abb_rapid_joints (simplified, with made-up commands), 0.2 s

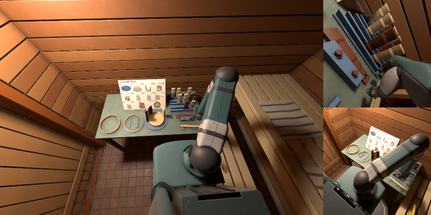R joints 24 63 123 -46 -29, 466 -188 855, -1 -32 -95, 100 -3 0, 28, tips 15 17 124, 15 76 125, 6 43 75. Torso joints 807. Base. Head -4 58. Camera 9 168 1744, 53 -4 -85, -7 -100 0
MoveAbsJ [24.4,62.6,122.8,-46.4,-29.2], v10, fine, tool0;
g_MoveTo 27.5;
Set_thumb [15.0,17.3,124.4];
Set_index [15.3,76.3,125.3];
Set_middle [6.3,43.5,74.8];
Set_torso [806.6];
Set_base [0.0,0.0,0.0];
Set_head [-3.9,57.9];

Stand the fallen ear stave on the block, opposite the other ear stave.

MoveAbsJ [24.0,65.5,120.4,-47.6,-29.5], v60, fine, tool0;
g_MoveTo 27.8;
Set_thumb [14.9,17.5,124.4];
Set_index [15.4,76.3,125.3];
Set_middle [6.0,43.2,74.3];
